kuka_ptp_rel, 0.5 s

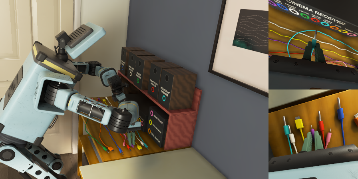R joints 106 45 -94 107 -113 99 -25, 481 -286 775, 0 -36 -93, -100 2 -1, 9. L joints 115 13 -89 99 64 -92 93, 526 1 869, 36 5 -93, 12 -99 0, 11. Torso joints 362. Base. Camera -69 -1401 1537, 41 85 -33, 91 -40 9

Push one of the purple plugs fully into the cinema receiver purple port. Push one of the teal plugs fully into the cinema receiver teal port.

R: GRIP(0.0)
L: PTP_REL {A1 -3.91, A2 -3.08, A3 -2.36, A4 -8.98, A5 -3.92, A6 7.40, A7 -9.34}
L: GRIP(5.6)
